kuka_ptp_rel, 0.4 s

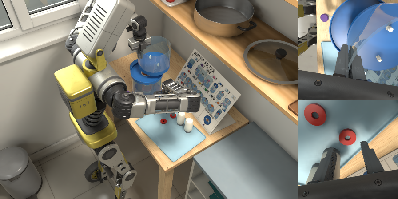R joints 77 22 -116 93 -115 65 118, 423 -97 809, 14 -10 -99, 57 82 0, 44. L joints 110 43 -99 122 106 -87 -19, 350 133 1088, 0 0 -100, 99 -10 0, 3. Torso joints 475. Base. Camera -286 -911 2134, 36 55 -75, 83 -56 0

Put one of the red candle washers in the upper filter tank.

R: PTP_REL {A1 -0.98, A2 -0.46, A3 -0.21, A4 -1.15, A5 -0.60, A6 -0.60, A7 0.12}
L: PTP_REL {A1 0.11, A2 0.69, A3 0.13, A4 1.93, A5 -0.09, A6 0.00, A7 0.75}
L: GRIP(0.0)
